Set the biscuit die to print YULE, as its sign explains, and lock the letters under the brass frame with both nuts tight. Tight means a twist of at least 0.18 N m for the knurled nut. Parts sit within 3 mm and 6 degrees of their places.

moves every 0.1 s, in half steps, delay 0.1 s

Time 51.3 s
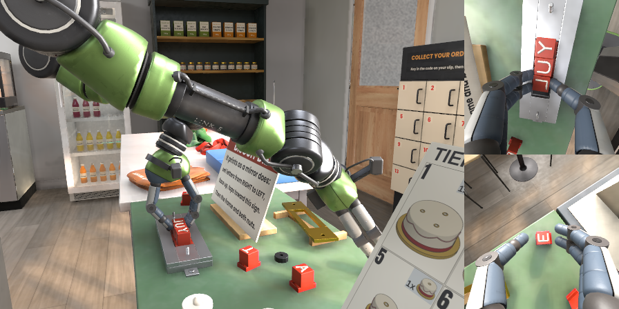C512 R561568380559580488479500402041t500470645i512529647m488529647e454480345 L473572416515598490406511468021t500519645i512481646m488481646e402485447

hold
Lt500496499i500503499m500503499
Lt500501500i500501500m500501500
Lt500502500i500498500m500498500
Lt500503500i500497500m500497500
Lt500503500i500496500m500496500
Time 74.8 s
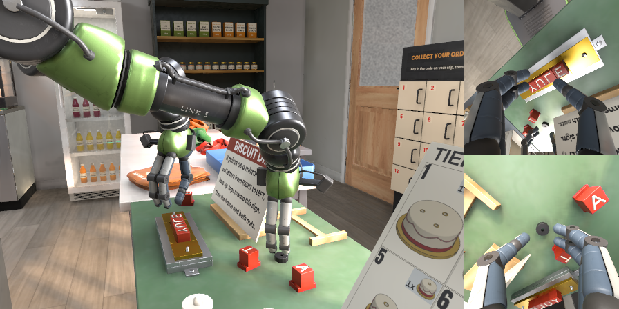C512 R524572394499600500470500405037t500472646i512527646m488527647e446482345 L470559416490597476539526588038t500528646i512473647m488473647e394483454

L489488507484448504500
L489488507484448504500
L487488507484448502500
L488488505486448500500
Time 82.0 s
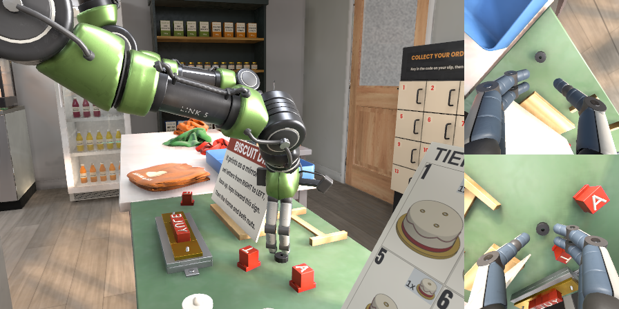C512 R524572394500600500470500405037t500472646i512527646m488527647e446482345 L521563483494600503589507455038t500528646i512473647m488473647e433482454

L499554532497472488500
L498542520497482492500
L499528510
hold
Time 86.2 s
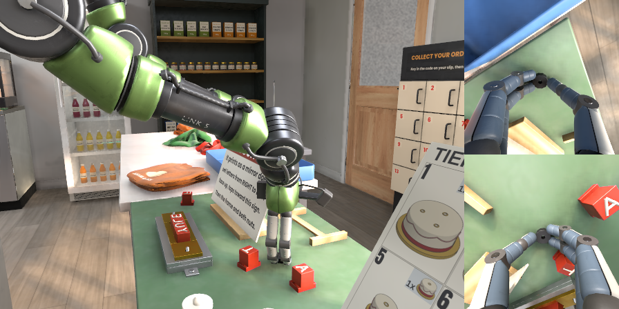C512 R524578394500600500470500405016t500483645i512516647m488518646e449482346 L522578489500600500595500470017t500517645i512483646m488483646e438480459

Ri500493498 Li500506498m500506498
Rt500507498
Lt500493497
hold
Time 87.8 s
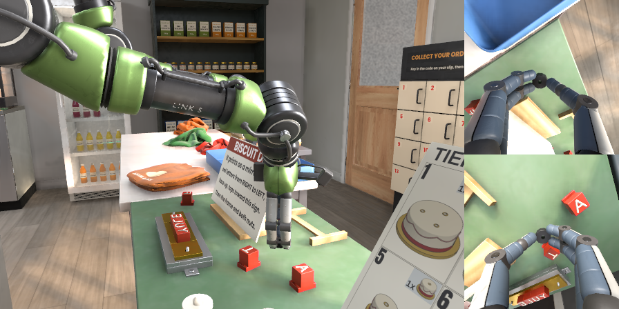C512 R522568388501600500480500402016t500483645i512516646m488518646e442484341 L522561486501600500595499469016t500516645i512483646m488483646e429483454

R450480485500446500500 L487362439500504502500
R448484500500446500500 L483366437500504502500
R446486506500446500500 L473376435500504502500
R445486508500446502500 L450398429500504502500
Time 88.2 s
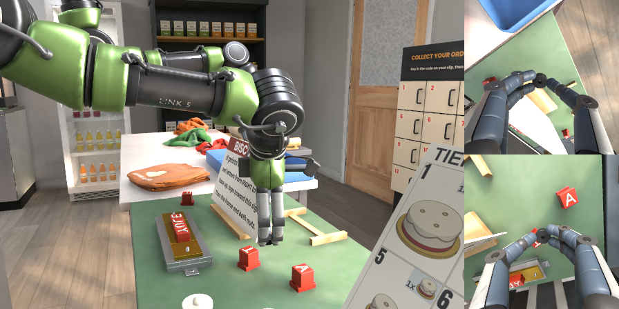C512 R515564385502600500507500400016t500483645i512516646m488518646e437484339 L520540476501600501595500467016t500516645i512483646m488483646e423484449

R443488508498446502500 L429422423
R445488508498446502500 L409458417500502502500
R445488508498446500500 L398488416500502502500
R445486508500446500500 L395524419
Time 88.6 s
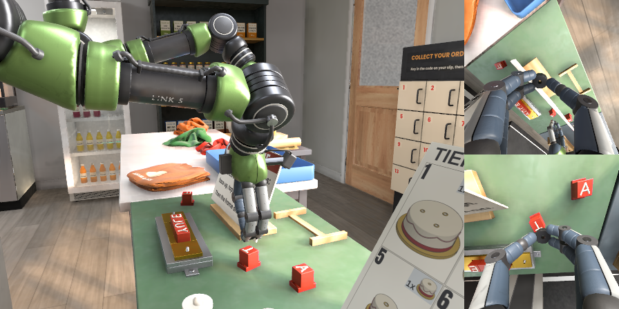C512 R507562386501600500535500406016t500483645i512516646m488518646e435485339 L511527465500600502594500466016t500516645i512483646m488483646e413485445

R445486508500446500500 L395554425
R445488508500446502500 L398576429498502500500
R449490510500446502500 L400588430
R451494509500446502500 L400592432
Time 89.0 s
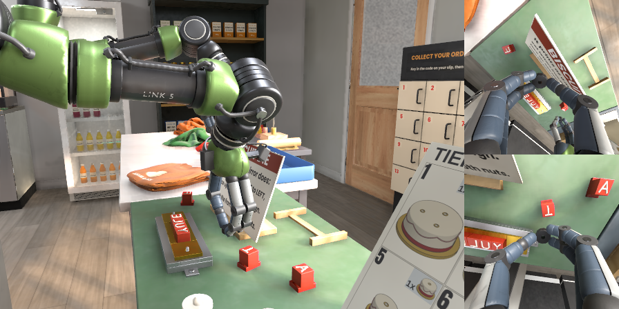C512 R500561387501600500558499418016t500483645i512516646m488518646e432485338 L497531455500600502594501465016t500516645i512483646m488483646e395484441

R453496509500446500500m500493498 L400594432
R455498509500446500500 L400594432498502498500
R454498507500446500500 L404592434
R454498507498448500500 L415586443
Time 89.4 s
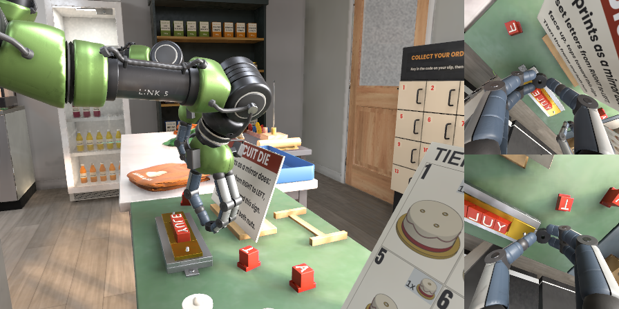C512 R492560389501600501581499441016t500483645i512516646m488517646e431485338 L481547443500600501593501464016t500516645i512483646m488483646e379480442

R454500507498448502500 L431574453
R457502509498450502500 L452556469
R460504506500454502500 L474540483
R468510505500462500500 L487524491
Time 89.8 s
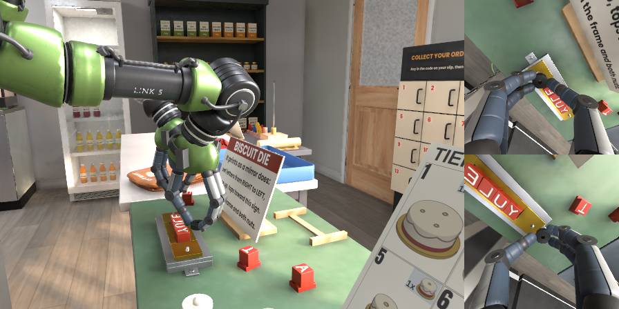C512 R485560390501600500594499466016t500483645i512516646m488517646e430485339 L469559435500600501593500464016t500516645i512483646m488483646e371476448

R478514502500474500500 L496512496
R486516502
R494512501
hold
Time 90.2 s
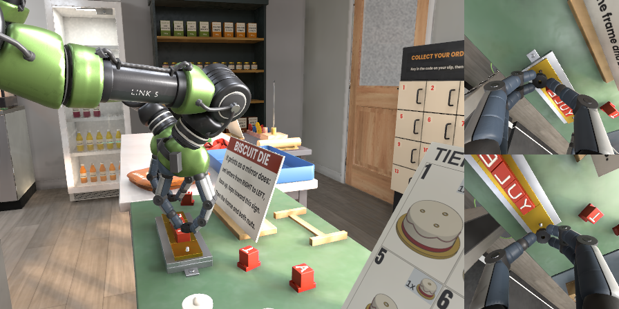C512 R481562391501600500598500482016t500483645i512516646m488517646e430485339 L468563434500600500593500464016t500516645i512483646m488483646e371476449

R498504500500498500500
hold
hold
hold
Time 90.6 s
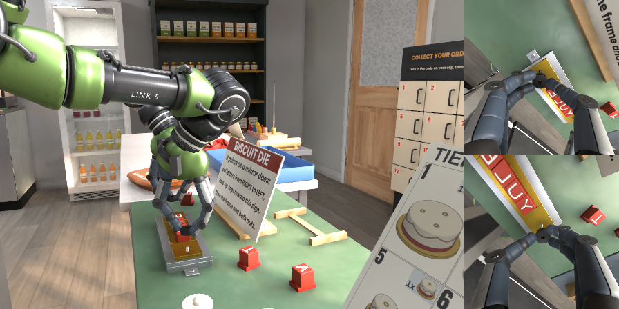C512 R481563391500600500599500483016t500483645i512516646m488517646e430485339 L468563434500600500593500464016t500516645i512483646m488483646e371476449

R498504500 L500504498
R496510502 L502510498
R496522504 L502522498
R498530502 L500532498
R498534500 L498536500
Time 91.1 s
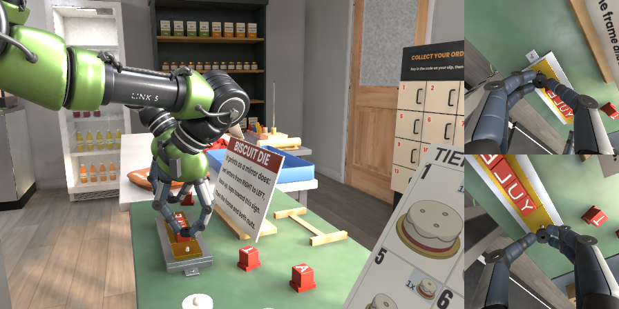C512 R480564392500600500599500483016t500483645i512516646m488517646e431485339 L468564434500600500593500464016t500516645i512483646m488483646e372477449

R500530500 L498530500
R500522498 L500522498
R500514498 L500514496
L500508498
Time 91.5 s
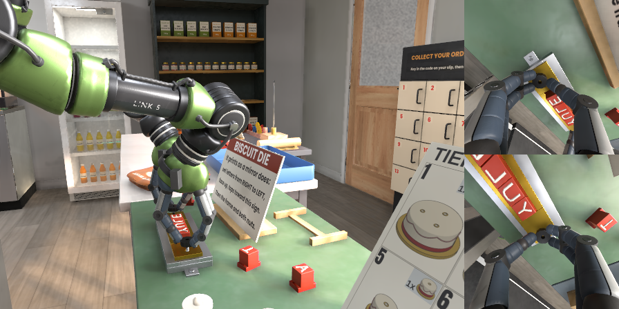C512 R480569392500600500599500483016t500483645i512516646m488517646e432485340 L468569434500600500593500464016t500516645i512483646m488483646e374477449

R500504500 L500504500
R498502502 L498502502
R496502502
R496502500 L496502500
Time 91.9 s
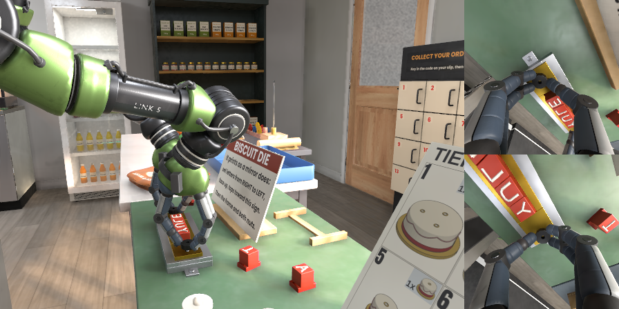C512 R480570392500600500599500483016t500483645i512516646m488517646e432485341 L468570434500600500593500464016t500516645i512483646m488483646e374478449

R496500498 L496502498
R498500496
R500500496 L500500498
R500502498 L500502498
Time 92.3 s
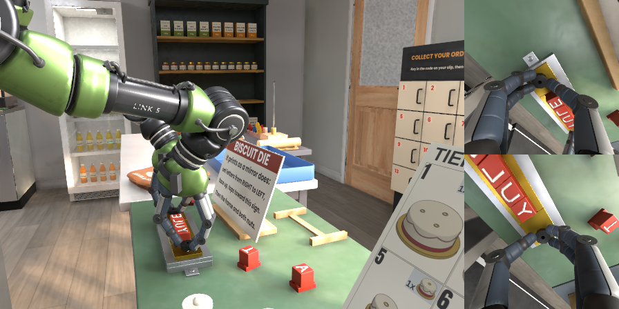C512 R480570392500600500599500483016t500483645i512515646m488517646e432485341 L468570434500600500593500464016t500516645i512483646m488483646e374478449

R500504500 L500504500
hold
hold
hold
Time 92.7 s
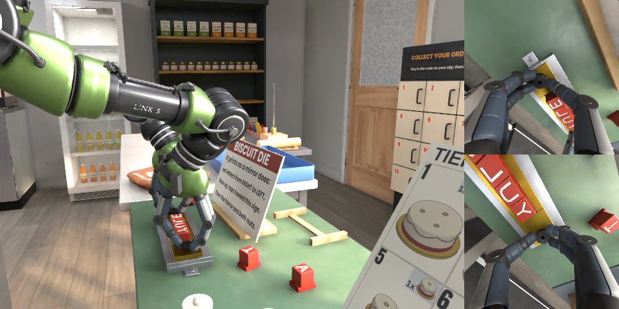C512 R480571392500600500599500483016t500483645i512515646m488517646e432485341 L468571434500600500593500464016t500516645i512483646m488483646e374478449

hold
R500502498500504502500t500509497m500492497 L498502500500504500500t500492498i500509497m500508498
R500502498500510502500i500493498m500491497 L496502500500510500500
R500500498500532500500 L494502501500534502500m500508497
R500500498500552500500 L496502500500558502500t500491497
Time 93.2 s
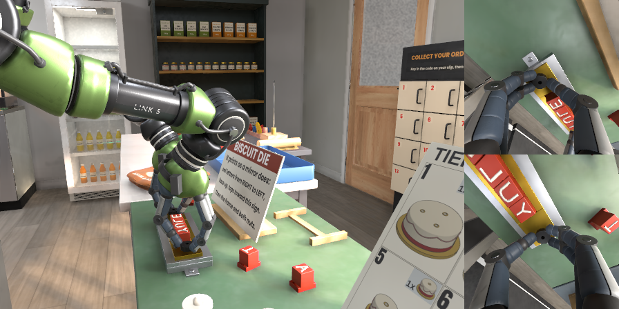C512 R480571392500600500598500482015t500483645i512515646m488517646e433485341 L468571434500600500593500462016t500516645i512483646m488483646e374478449

R500500498500572500500 L498502498500580500500
R500500500500592500500m500492497 L498500498498604500500i500506498m500506498
R500500500500608500500 L498500498498622498500
R500502500500622500500 L498500498498638498500
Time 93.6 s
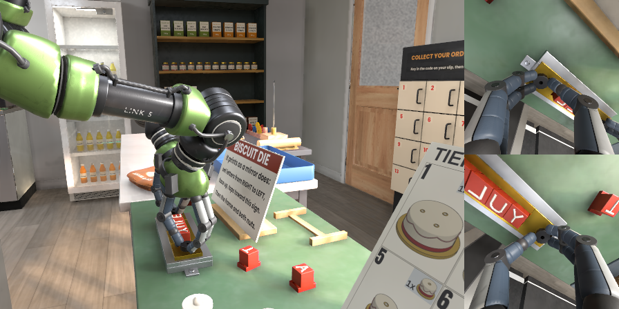C512 R481571392500600500588500452015t500483645i512515646m488516646e429485338 L468571434499600501574501433016t500518646i512485646m488485646e377479444

R500500498500628500500 L498500498498644498500
R498500498502630500500 L498500498498646500500
R498500498502630500500 L498500500498648502500
R498500500502630500500 L498500500498648502500
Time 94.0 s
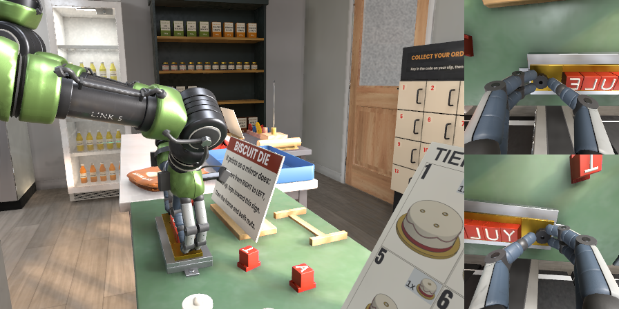C512 R481571392500600499541499409015t500483645i512514646m488516646e420485332 L468571434501600501511501401016t500517645i512484646m488484646e386482442

R498500498500630500500 L498500500498646502500
R498500498502622498500 L498500500498636502500
R498500500502612498500 L498500500498626504500
R496500500504596498500 L498500500500608504500
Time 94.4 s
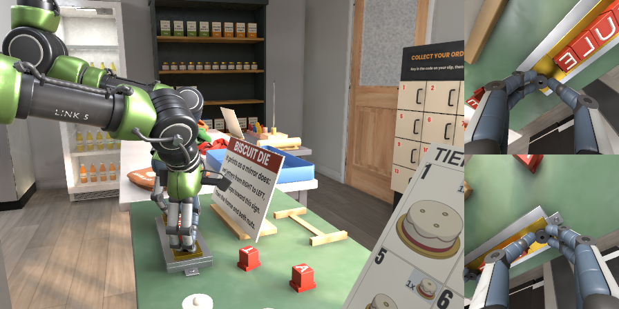C512 R481571391499600498474498403015t500482645i512514646m488516646e413484326 L467571434501600500439501421016t500517645i512484646m488484646e397484444

R496500502504566498500 L498500500500574502500
hold
hold
hold
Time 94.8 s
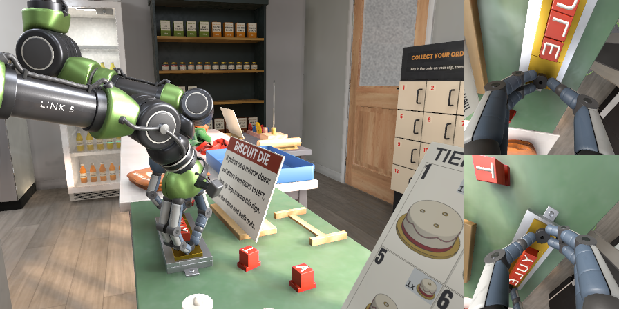C512 R481571391500600500438500422015t500482645i512514646m488516646e412484323 L467571434500600500410500456016t500517645i512484646m488484646e402485445

R498500502 L500500500
hold
Rt500507498i500496499m500495499 Lt500493498i500505499m500504499
Rt500502500i500499500m500499500 Lt500498500i500501500m500501500
Rt500499500i500501500m500501500 Lt500501500i500499500m500499500
Rt500497500i500502500m500502500 Lt500502500i500498500m500498500
Rt500496500i500503500m500503500 Lt500503500i500496500m500496500
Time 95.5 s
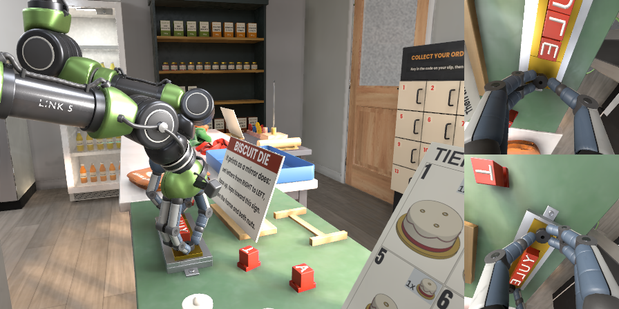C512 R481571391500600500436500423017t500482646i512515647m488517646e412484322 L467571434500600500409500459017t500518646i512484646m488483646e403485445

Ri500503500 Li500497500m500497500
Lt500502500i500498500
Rm500500499 L498500500t500502500
R498500500500492500500i500502500m500500499 L498500500500492500500i500499500
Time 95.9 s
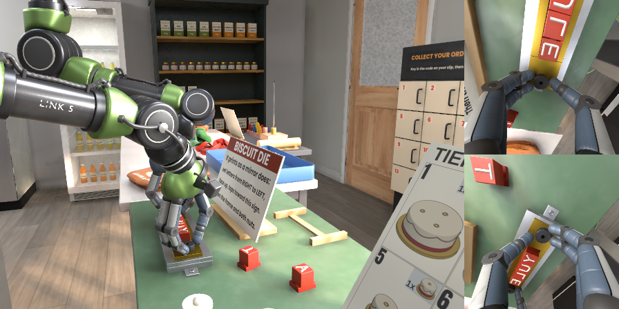C512 R481571392500600500436500423024t500478646i512519647m488520646e412484323 L468571434500600500409500459024t500521646i512480646m488480646e403485445

R498500498500466500500m500501500 L498500500500468500500m500499500
R498500498498440500500 L498500500500440500500
R498500500500416500500i500501500 L498500500500416500500i500499500
R498498502500394500500 L500498498500394500500
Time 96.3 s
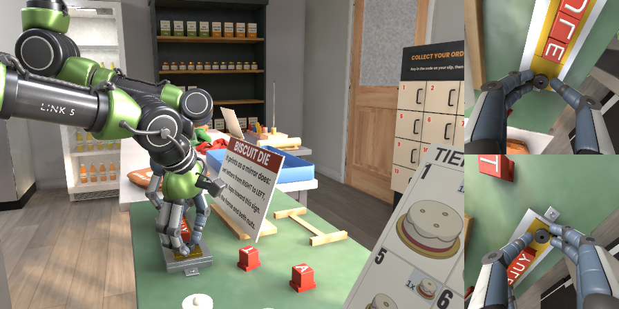C512 R481571391500600499451499413025t500478646i512521647m488521646e412484323 L467571434500600500418500443026t500522646i512479646m488479646e402485445

R498498502502374500500 L500498498500376500500
R500496504504360500500 L498498498500362500500
R498498504504354500500 L498498498500356500500
R500496504504352500500 L498498500500354500500
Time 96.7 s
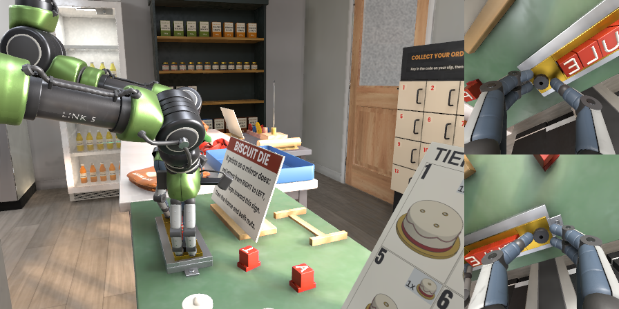C512 R481571391500600498513498401026t500478646i512521647m488521646e415485328 L468571434500600501469501405027t500522646i512479646m488479646e395484443

R498498502502352502500 L500498500500354500500
R498498500500352502500 L498500500500354498500
R498498498500358502500 L498500500500358498500
R498498498500372502500 L498498500500372496500
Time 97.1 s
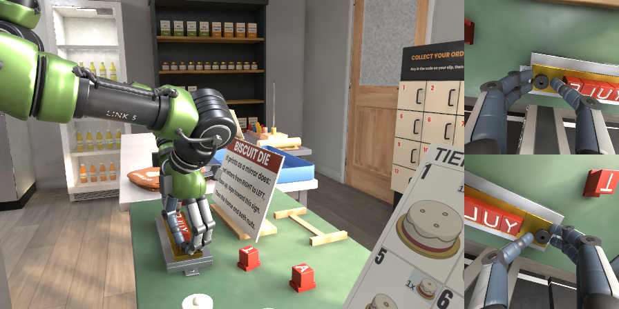C512 R481571392501600500579499439026t500478646i512521647m488521646e425485335 L468571434499600501544502410027t500522646i512479646m488479646e383481442

R498498498500388502500 L498498500500388496500
R498498498498402502500 L500498500500402496500
R498498500498426502500 L502498498500426496500
R498498500498452500500t500503500i500497500m500499501 L504498496500452496500t500499499i500502500m500502500
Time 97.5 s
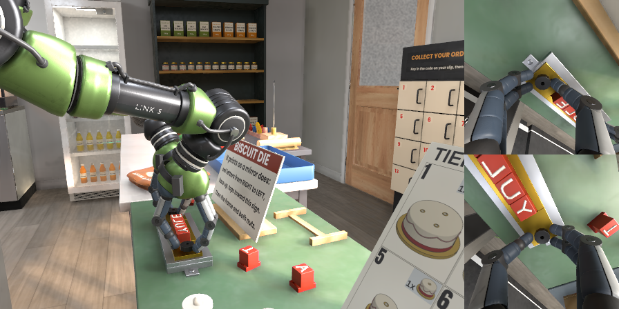C512 R480571391500600501600500495026t500478646i512521647m488521646e433485341 L467571434499600501587502452027t500523646i512479646m488479646e375478446

R500498500500478500500t500506500i500494500m500496501 L502498496500478496500i500504500m500504500
R500500498500498500500 L500498496500496498500t500499500
R500500498500524500500t500501500i500494500m500494500 L498498498500524500500t500501500i500504500m500504500
R500500498500552500500i500494499m500494499 L498500498500552502500i500504500m500504500
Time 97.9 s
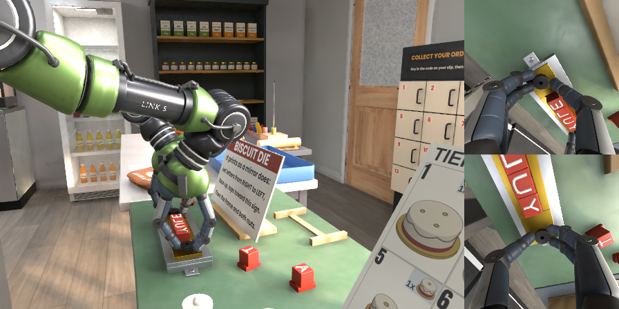C512 R480571392500600500600500508019t500481646i512516647m488518647e435484343 L468571434500600500593500464023t500522645i512482646m488482646e374478449

R500500500500574500500i500497499m500499499 L500500498500574500500i500504500m500504500
R498500500500596500500t500507498i500497499m500497499 L500498498498596500500i500504500m500504500
R498500500500616500500t500512496i500495498m500494498 L502498496498616498500i500504500m500504500
R498498500500632500500t500513496i500494498m500493498 L502496496498632498500i500499500m500504500
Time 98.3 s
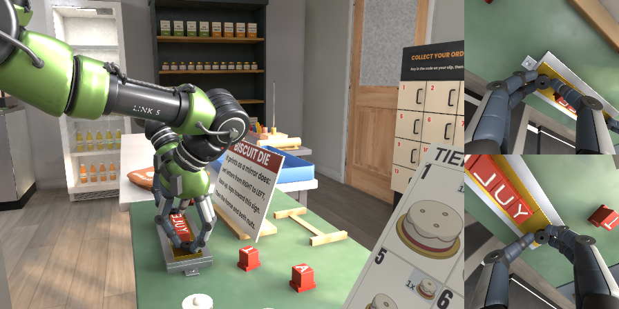C512 R481571392500600500595500470017t500481646i512514647m488517647e432485340 L467571434499600501573502431020t500523645i512485647m488486646e376479445

R498498500502642500500t500512496i500493497m500492497 L502496496496642498500t500498499i500502499m500501499
R500498498502646500500i500492497m500491497 L502496498496646498500t500494498i500505498m500503498
R500498498502646500500t500511496 L502498498498648500500t500490497i500509497m500506497
R498498498502646500500 L502498498498648500500t500491497i500510496m500507497
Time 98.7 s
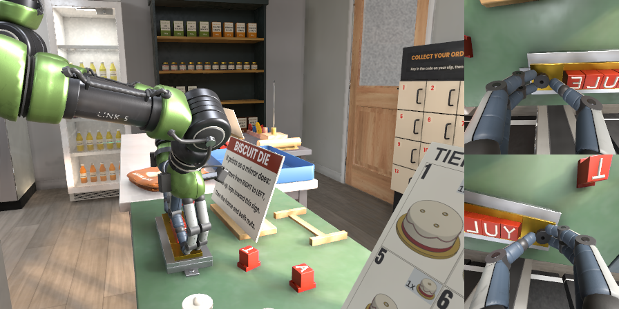C512 R481571392500600499550499414015t500483645i512514647m488517647e423485334 L467571434500600501508501400018t500520644i512484647m488486646e385482442

R498498498502646500500 L502498498500648502500
R498498498502638498500 L500496498498638502500m500508497
R498498498502624498500 L500496498500624502500
R496498500504608498500 L500496498500610502500i500509497
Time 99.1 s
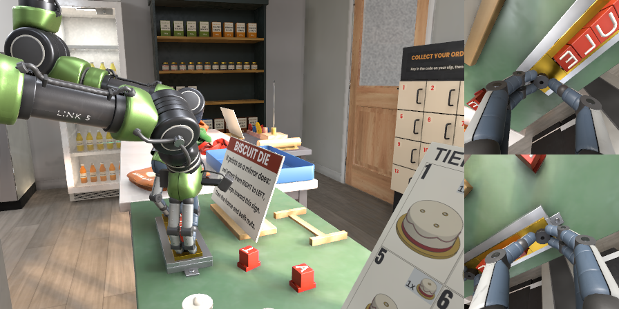C512 R481571392499600498477498403015t500483646i512514647m488517647e414484327 L467571434501600500437501422016t500519644i512485646m488487646e396484444

R496498500504584496500 L500496498500586502500
R496498502504554496500 L500496496500556502500
hold
hold
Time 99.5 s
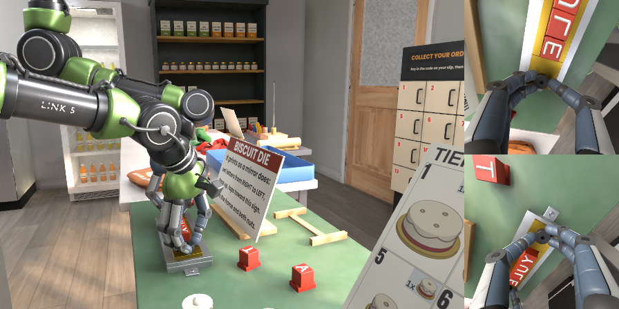C512 R481571391500600500438500422015t500483645i512514647m488517647e412484323 L467571434500600500410500456016t500519644i512485647m488487646e402485445

hold
hold
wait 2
Rt500505498i500496498m500495498 L498498496t500497499i500505498m500504498
Rt500501500i500499500m500499500 Lt500501500i500501500m500501500
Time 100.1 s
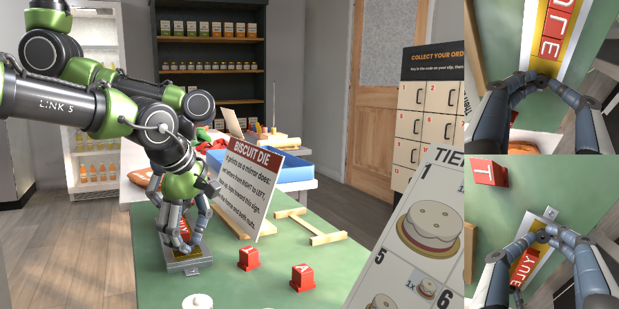C512 R481571391500600500436500423015t500483645i512514647m488517647e412484322 L467571434499600500409499459016t500519644i512485647m488486646e403485445

Rt500498500i500501500m500502500 Lt500502500i500498500m500499500
Rt500497500i500502500m500503500 Lt500503500i500497500m500498500
Rt500496500i500504500m500504500
Rt500496500i500505500m500504500 Lt500501500
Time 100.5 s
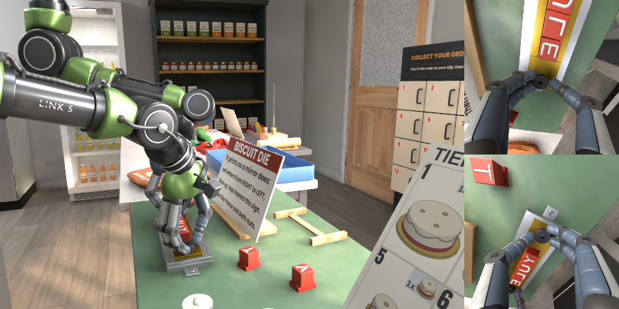C512 R481571392500600500436500423019t500481646i512517647m488518647e412483322 L467571434499600499409499459021t500521644i512483647m488483647e403485445

Ri500505500m500502500 Lt500497500m500501499
Rt500499500 Lt500497500
Ri500501500 L500500500
hold
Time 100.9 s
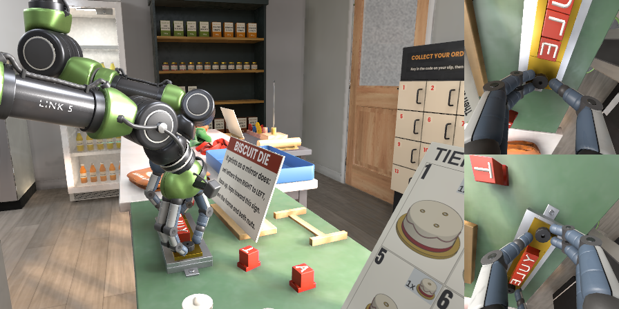C512 R481571392500600500436500423027t500477646i512522647m488522647e412484322 L467571434499600500409499459021t500520644i512481647m488482646e403485445

R498500498500484500500 L500500500502484498500
R498500498498458500500 L500498500500458498500m500501499
R498500498500432500500 L498498500500432500500
R498498500500410500500 L500498500500408500500
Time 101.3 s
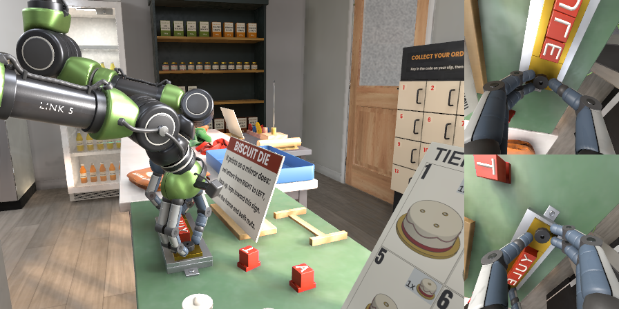C512 R481571391500600499445499417027t500477646i512522647m488522647e412484323 L467571434500600500414500449020t500519644i512481647m488483646e402485445

R498498502502388500500 L500500500500388500500t500499500m500502500
R500498504502370500500 L500500498500370500500
R500498504502358500500 L500498498500360500500t500498499m500501500
R500498504502354500500 L500498498500356500500m500501500
